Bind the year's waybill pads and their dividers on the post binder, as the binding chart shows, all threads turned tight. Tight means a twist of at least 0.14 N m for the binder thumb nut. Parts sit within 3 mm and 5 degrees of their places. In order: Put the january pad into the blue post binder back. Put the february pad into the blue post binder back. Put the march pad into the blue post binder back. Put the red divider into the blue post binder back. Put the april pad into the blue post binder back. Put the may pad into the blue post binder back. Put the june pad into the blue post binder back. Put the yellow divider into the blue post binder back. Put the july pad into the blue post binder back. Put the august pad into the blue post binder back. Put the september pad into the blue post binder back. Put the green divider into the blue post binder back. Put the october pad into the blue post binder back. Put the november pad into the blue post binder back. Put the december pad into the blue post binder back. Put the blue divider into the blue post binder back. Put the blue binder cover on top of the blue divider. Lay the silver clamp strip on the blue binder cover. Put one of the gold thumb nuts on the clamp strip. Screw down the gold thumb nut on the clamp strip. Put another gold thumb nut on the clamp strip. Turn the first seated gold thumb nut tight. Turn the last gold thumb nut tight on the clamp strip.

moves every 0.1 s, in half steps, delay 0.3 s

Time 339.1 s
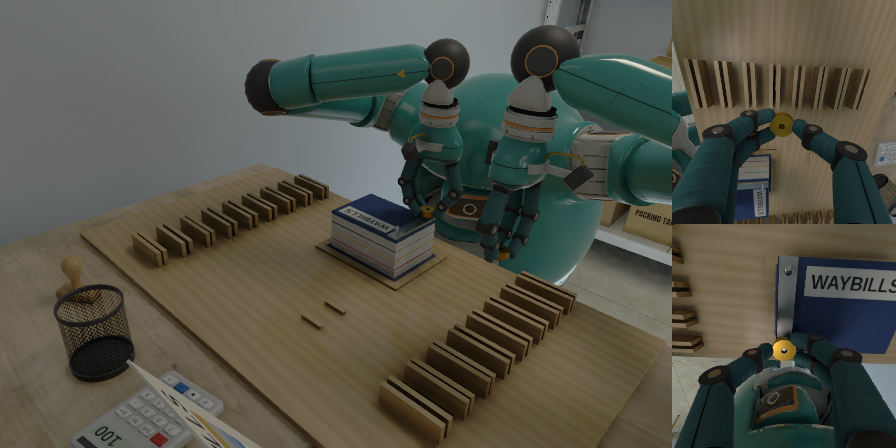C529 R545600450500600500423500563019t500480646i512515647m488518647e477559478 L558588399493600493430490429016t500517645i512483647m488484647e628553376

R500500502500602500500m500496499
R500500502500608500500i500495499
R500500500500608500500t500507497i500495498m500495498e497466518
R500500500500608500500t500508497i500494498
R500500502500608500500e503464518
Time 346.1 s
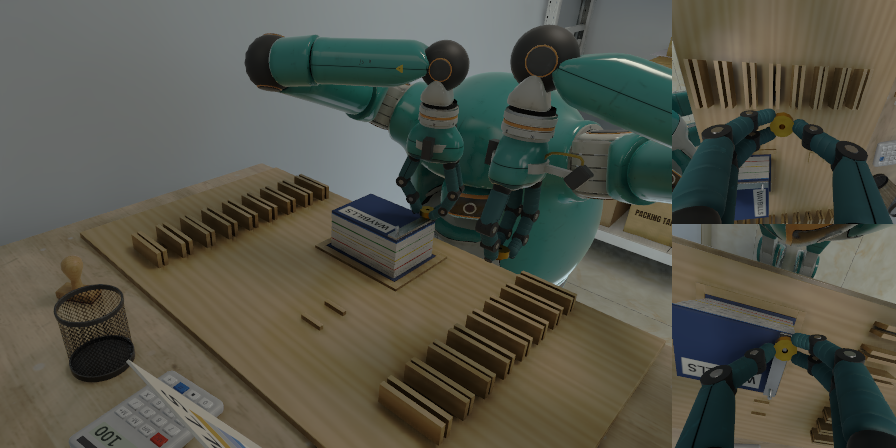C529 R544601451500600500584500446016t500483645i512516646m488515646e477548483 L558588399493600493430490429016t500517645i512483647m488484647e629553376

R502500500500552500500
R502500500500554500500
R502498500500554500500
R502498500500554500500
R502500498500554500500
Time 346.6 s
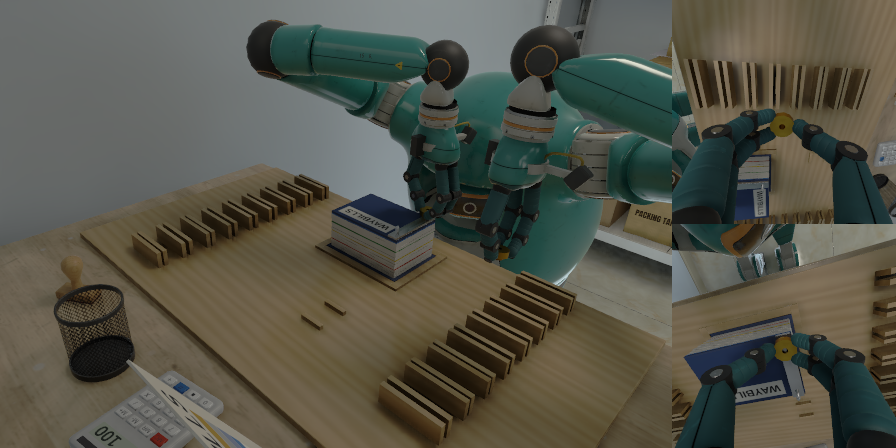C529 R544601451500600500547500412016t500483645i512516646m488515646e478543485 L558588399493600493430490429016t500517645i512483647m488484647e629553376

R502500498500554500500e503478512
R500498500500554500500
R500500500500554500500
R500500498500552500500
R500498500500540500500
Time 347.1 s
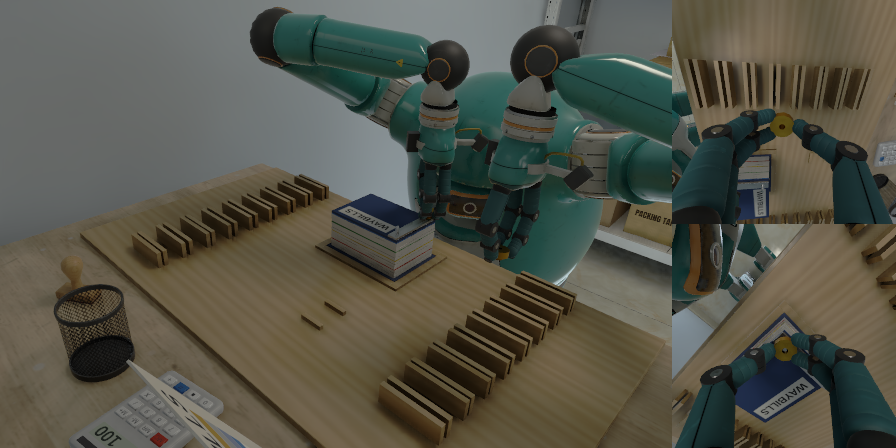C529 R545601451500600500498500400016t500483645i512516646m488515646e480538487 L558588399493600493430490429016t500517645i512483647m488484647e629553376

R500500500500480500500
hold
hold
hold
hold
